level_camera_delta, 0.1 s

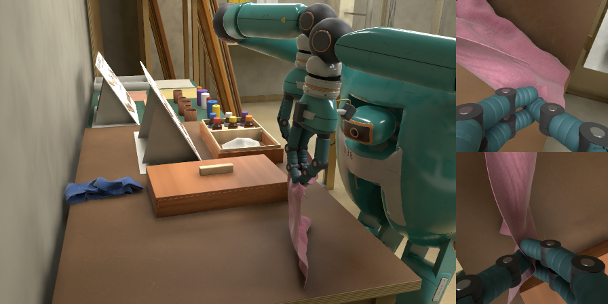R 140 288 857, -14 99 -5, -99 -13 6, 0, tips 0 -7 146, 12 -2 145, -12 5 147. L 135 307 719, -13 99 1, 42 6 -91, 0, tips 0 4 145, 12 -3 144, -12 -4 147. Base. Camera 502, 0 34 94, 100 0 0

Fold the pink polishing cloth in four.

R485512500500500499500t500527483i500482489m500478488 L485512500499498499501t500475483i500515492m500522488 B500500500
